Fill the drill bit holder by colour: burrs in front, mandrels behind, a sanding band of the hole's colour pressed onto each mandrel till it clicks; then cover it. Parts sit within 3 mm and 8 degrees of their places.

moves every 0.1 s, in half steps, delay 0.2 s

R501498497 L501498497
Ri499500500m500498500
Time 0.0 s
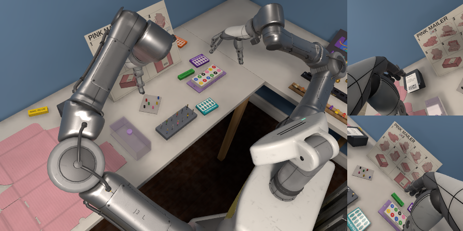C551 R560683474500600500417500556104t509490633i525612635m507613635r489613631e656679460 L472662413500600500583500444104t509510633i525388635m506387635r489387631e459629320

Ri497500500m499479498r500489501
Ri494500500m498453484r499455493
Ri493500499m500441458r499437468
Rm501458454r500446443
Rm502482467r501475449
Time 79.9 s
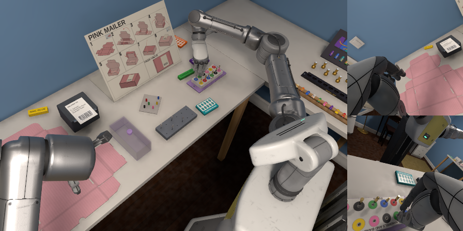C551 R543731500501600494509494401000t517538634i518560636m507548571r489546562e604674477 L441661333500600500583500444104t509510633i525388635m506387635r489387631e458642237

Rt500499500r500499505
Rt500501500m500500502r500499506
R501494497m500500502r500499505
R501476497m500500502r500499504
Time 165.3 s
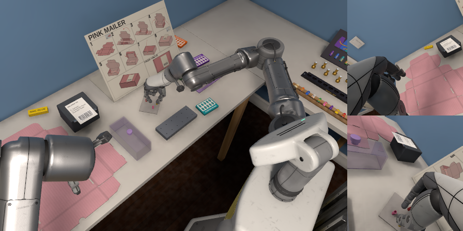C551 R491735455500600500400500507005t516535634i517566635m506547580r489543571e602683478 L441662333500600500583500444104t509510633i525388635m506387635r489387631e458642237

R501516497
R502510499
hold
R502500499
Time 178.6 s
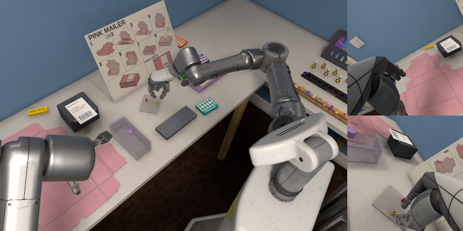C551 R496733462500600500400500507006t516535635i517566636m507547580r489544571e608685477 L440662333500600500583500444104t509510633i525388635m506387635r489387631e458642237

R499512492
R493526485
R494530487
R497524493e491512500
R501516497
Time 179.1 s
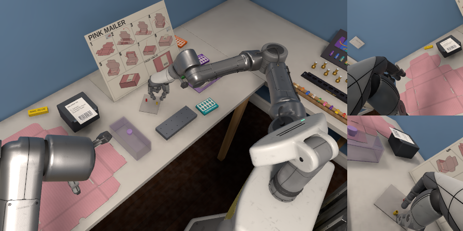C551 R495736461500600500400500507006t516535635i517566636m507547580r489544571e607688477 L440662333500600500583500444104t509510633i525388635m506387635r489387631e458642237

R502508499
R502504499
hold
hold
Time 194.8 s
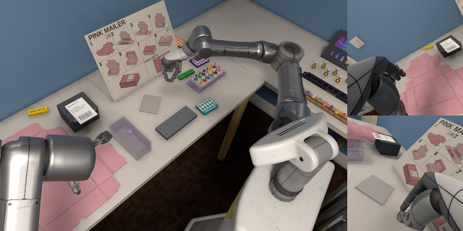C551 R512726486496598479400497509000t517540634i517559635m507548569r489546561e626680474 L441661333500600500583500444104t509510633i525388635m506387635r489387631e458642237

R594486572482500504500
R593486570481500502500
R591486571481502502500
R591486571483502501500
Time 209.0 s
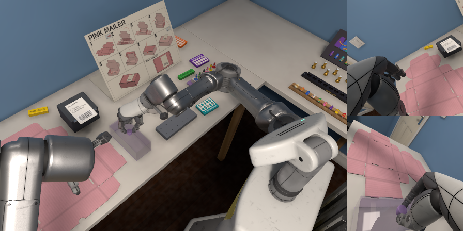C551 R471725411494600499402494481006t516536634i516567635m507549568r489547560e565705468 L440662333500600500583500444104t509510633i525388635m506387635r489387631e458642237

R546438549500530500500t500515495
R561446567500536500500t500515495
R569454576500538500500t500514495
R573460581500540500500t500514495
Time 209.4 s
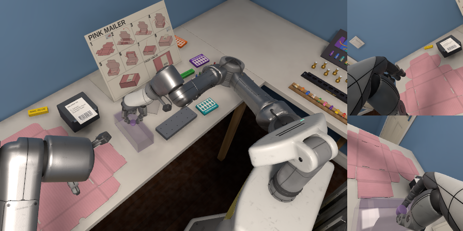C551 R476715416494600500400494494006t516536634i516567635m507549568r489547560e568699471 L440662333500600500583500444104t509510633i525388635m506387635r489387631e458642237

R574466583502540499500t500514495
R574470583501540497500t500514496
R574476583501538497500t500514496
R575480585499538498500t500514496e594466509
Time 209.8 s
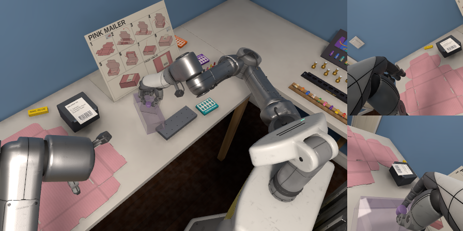C551 R491706434493600502403493525006t516536634i516567636m507549568r489547560e589690476 L440662333500600500583500444104t509510633i525388635m506387635r489387631e458642237

R578486586500540500500t500514496e597462502
R578492586502540499500t500514496
R576496587502540499500t500514496
R576500587501540497500t500514495
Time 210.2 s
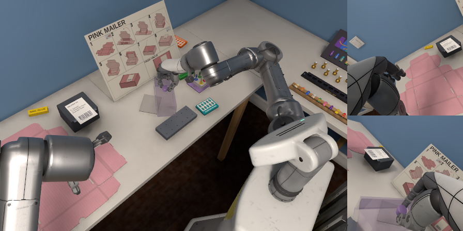C551 R507702452494600503414493551006t516535634i516567635m507549568r489547560e609683477 L440661333500600500583500444104t509510633i525388635m506387635r489387631e458642237

R575500585501540497500t500514495
R577502584502540499500t500514495
R577506584500540500500t500514496
R577508584500540500500t500514496
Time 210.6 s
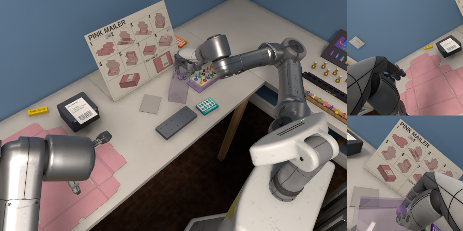C551 R520703467496600504429494570006t516536634i516567636m507549568r489547560e623678475 L440662333500600500583500444104t509510633i525388635m506387635r489387631e458642237

R574510583502538499500t500514496
R575510585502538499500t500514496
R573512581502538499500t500514496
R569512576502538499500t500514496
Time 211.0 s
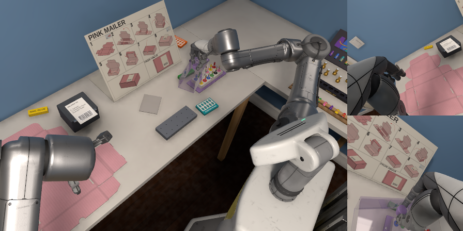C551 R537705487497600505454494588006t516535634i517567635m507549568r489547560e642664466 L441661333500600500583500444104t509510633i525388635m506387635r489387631e458642237

R560512565502532499500t500514496
R549510550502524499500t500514496
R534506531502516499500t500514496
R517500514t500514495
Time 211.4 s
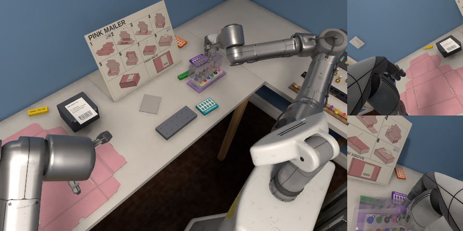C551 R550708502499600506476494597006t516535634i517567635m507549568r489547560e647654460 L441661333500600500583500444104t509510633i525388635m506387635r489387631e458642237

Rt500514495
Rt500514495
Rt500514496
Rt500514496
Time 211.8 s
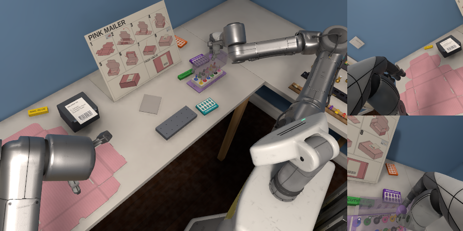C551 R553709505499600506481493598006t516536634i517567635m507549568r489547560e648652460 L441661333500600500583500444104t509510633i525388635m506387635r489387631e458642237

Rt499514496
R500498496t499514496
Rt499514496
Rt499514496
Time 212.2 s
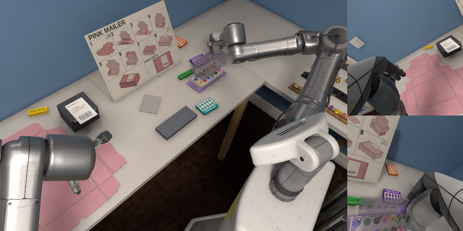C551 R553709505499600507481493598006t516535634i517567635m507549568r489547560e647653460 L441661333500600500583500444104t509510633i525388635m506387635r489387631e458642237

Rt499514496
Rt499514496i502486495
Rt499514496
R505504496502500504500t499514495
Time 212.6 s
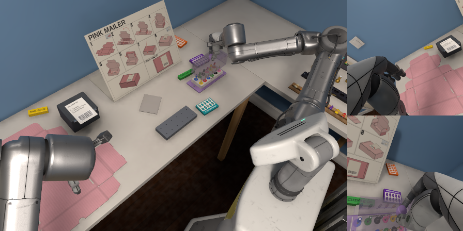C551 R553709505499600507481493598006t516535634i517567635m507549568r489547560e647653460 L441661333500600500583500444104t509510633i525388635m506387635r489387631e458642237

R506514495502500505500t499515495
R506524495502500505500t499515496
R504530498t499515496
R502532499t499515496
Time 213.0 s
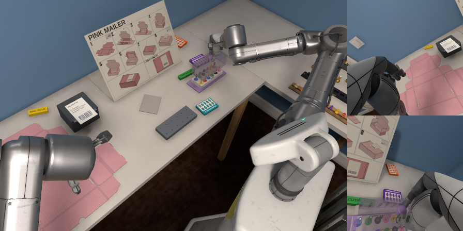C551 R553710505497600507481492598006t516535634i517566635m507549568r489547560e648650458 L441661333500600500583500444104t509510633i525388635m506387635r489387631e458642238

R502532499t499515495
R501530497t499515495
R503530497t499515495
R503528497t499515496
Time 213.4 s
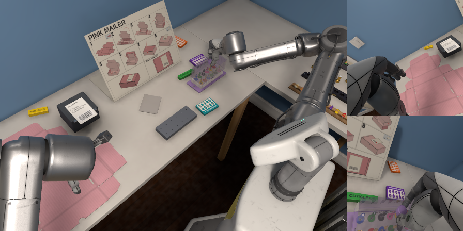C551 R554717505496600508481492598007t516535635i517566635m507549568r489547560e648652459 L440662333500600500583500444104t509510633i525388635m506387635r489387631e458642237

R502524499t499515496
R501512497t499515496
Rt499515495
Rt499514495
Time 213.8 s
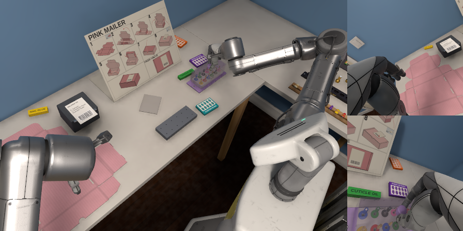C551 R554724505496600508481492598006t516535635i517567635m507549568r489547560e648657461 L441661333500600500583500444104t509510633i525388635m506387635r489387631e458642237

R502500499t499514495
Rt499510497i502489497
Rt500504499i501496499
Rt500500501i500501500
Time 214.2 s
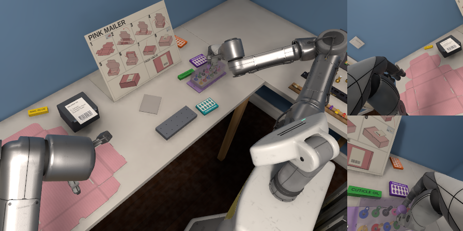C551 R554724504496600508481492598006t516536634i517567635m507549568r489547560e648657461 L441662333500600500583500444104t509510633i525388635m506387635r489387631e458642237

Rt500499500
hold
Rt500499500i500501500
Rt500497500i500503500
Rt500496500i500504500
Rt499495500i500502500
hold
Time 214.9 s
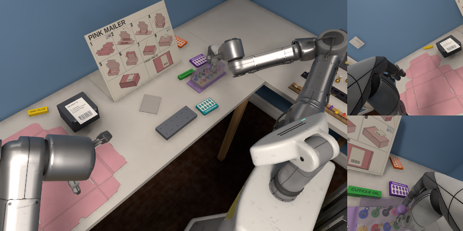C551 R554724504496600508481492598011t516533634i517572635m507549568r489547560e648657461 L441662333500600500583500444104t509510633i525388635m506387635r489387631e458642237

R501496497t499496500i500499500m500500501
R501476497t499491500i500503500m500499506r500498505
R503454497t499489499i500507500m500498508
R505428482t499490500i500510500m500498508r500499506
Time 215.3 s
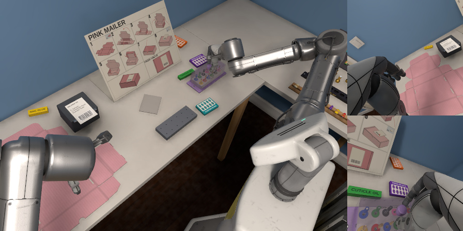C551 R554723504496600508481492598017t515527634i517573635m507548569r489546561e648656461 L441662333500600500583500444104t509510633i525388635m506387635r489387631e458642237

R506418464t499492500i500511500m499500506r500499506
R511420442m499500504r500499505e507416453
R514434428r500499504e511422447
R515450430m500500502e511438451
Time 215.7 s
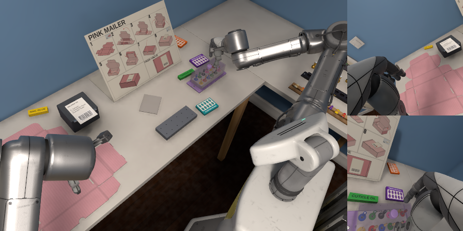C551 R555708498496600508481491598034t513516634i516585636m506547578r489544569e649641453 L441662333500600500583500444104t509510633i525388635m506387635r489387631e458642238

R510464445
R507480471
R504494489
R502500499498500501500
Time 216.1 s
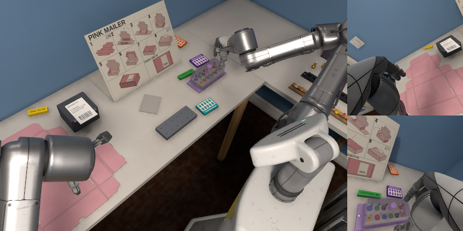C551 R557700487496600508481491598035t513515634i516586635m506547580r489544571e651631445 L441661333500600500583500444104t509510633i525388635m506387635r489387631e458642238

hold
hold
hold
hold
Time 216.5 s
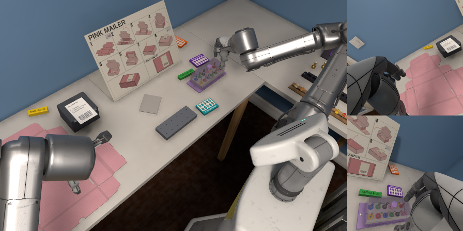C551 R557700487496600508481492598035t513515634i516586635m506547580r489544571e651630445 L441662333500600500583500444104t509510633i525388635m506387635r489387631e458642238

hold
hold
hold
hold
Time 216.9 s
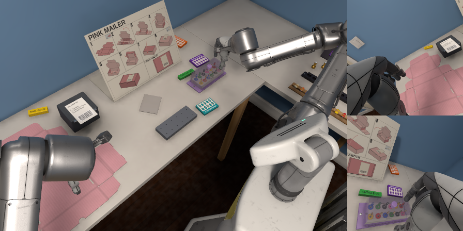C551 R557700487496600508481492598035t513515634i516586635m506547580r489544571e651631445 L441662333500600500583500444104t509510633i525388635m506387635r489387631e458642238

hold
hold
hold
hold
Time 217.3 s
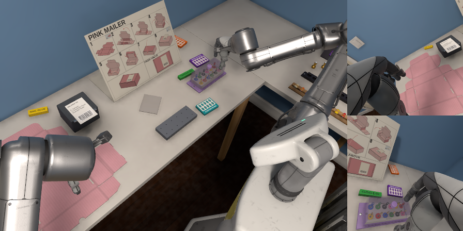C551 R557700487496600508481492598035t513515634i516586635m506547580r489544571e651631445 L441662333500600500583500444104t509510633i525388635m506387635r489387631e458642238

done
